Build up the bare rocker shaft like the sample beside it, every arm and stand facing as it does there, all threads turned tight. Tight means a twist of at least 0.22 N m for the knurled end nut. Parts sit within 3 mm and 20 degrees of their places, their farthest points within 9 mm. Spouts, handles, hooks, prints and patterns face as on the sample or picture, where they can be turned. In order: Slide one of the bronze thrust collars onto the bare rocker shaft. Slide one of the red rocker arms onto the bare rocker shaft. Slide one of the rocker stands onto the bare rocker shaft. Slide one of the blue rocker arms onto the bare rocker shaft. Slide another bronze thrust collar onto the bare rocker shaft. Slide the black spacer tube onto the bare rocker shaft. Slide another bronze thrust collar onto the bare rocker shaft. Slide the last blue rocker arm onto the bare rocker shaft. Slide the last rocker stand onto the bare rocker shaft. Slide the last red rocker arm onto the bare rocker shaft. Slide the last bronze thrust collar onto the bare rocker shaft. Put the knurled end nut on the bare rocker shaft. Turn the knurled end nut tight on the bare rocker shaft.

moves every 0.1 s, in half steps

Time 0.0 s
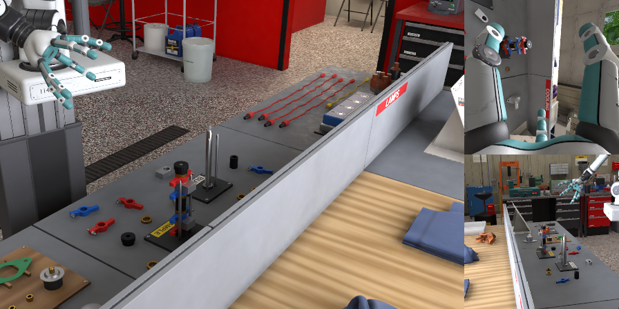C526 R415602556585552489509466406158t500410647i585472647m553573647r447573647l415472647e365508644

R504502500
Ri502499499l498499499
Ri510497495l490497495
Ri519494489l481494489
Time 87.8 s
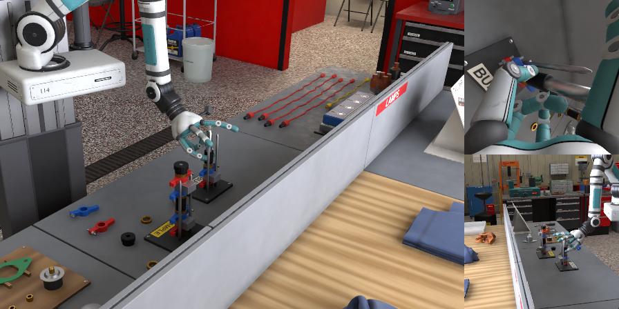C526 R488680613563566458465476410087t500477648i609465631m567593631r496516646l520507594e433539639

Rt500489497
Rt500489496r495507500
Rt500485499r495507499
Rt500489502r496507499
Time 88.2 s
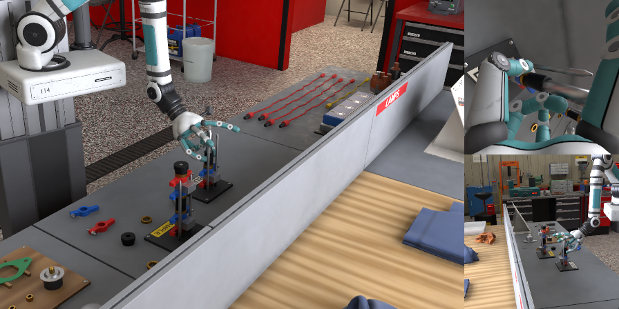C526 R489681614563566459465476409100t500463644i609465631m567593631r491520644l520507594e433540639

Rt500494503r497508499
Rr495510500
R502502501t500502500r490510502
Rt500502500r489507503
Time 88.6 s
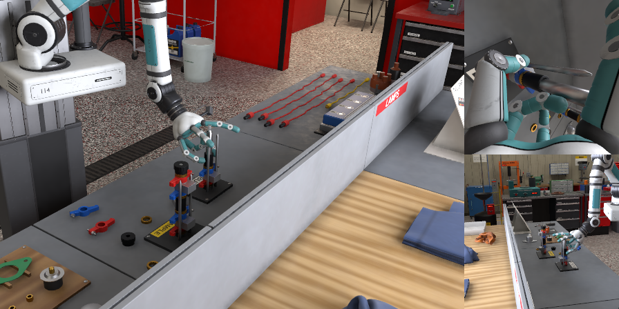C526 R489681613563566459465476409112t500457647i609465631m567593631r485530644l520507594e433540639

Rt500502500
Rr495501502
Rr498500501
R500502500
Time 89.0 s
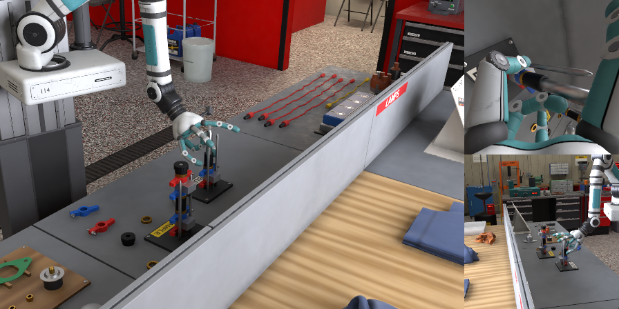C526 R489681613563566459465476409116t500458647i609465631m567593631r476534647l520507594e433540639

R493502506
R482500513
R467496524501500503500
R456492531504500506500
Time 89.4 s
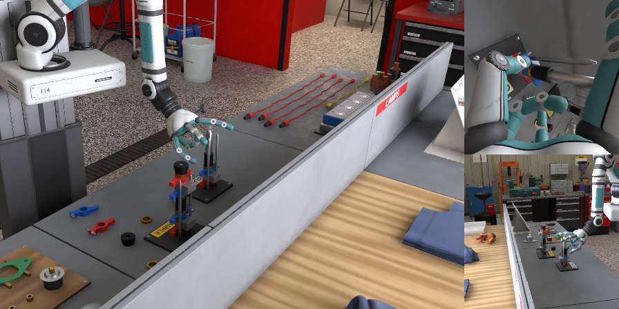C526 R483680617562567459465477409115t500459647i609465631m567593631r477534647l520507594e431538641

R453486534507500509500
R457482529508500512500
R471484519507500511500
R487490512505500510500
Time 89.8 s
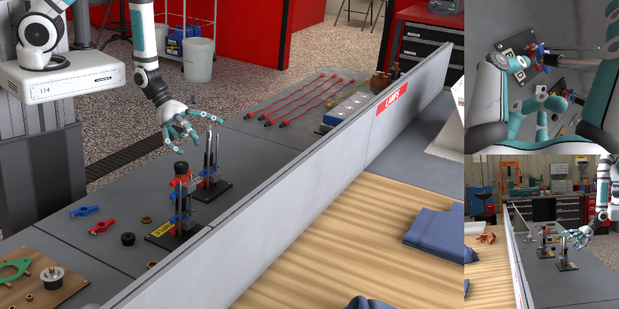C526 R474676623557573463467479408115t500459647i609465631m567593631r476534647l520507594e424531644

R498496506
hold
hold
R503496486502504501500t500499498i504499498m485479515r499501498l489496525
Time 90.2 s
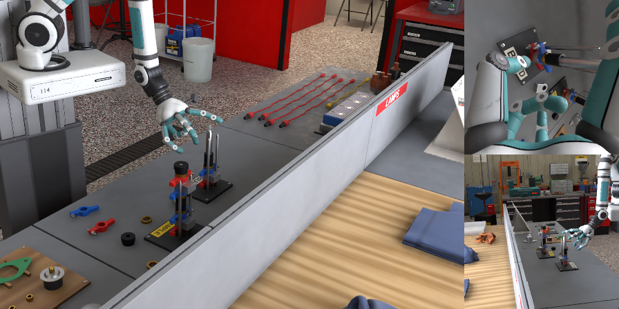C526 R474676623555575463467479408115t500459647i609465631m567592632r476533647l520507594e422529644

R505486470504508500500t500503493m482476515r501498493l438480558
R506468451505510498500t500506490m483476512r503495490l376459537
R503454435506512496500t500509488m489484504r505493488l379460507
R499444423508514495500t500506493m492489501r502497494
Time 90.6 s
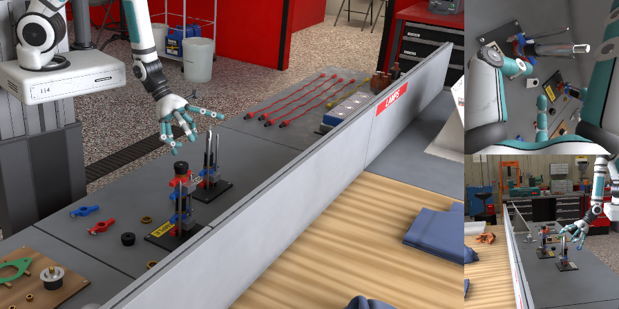C526 R474667611554575462459484410082t500466635i613464629m547565646r481527635l404469642e416524637

R496442415508516495500t500502497m493491500r502497495
R493444410508516497500m493491500r502497498
R490448408507514498500m493491501
R484454406506512500500m493491500l499500499
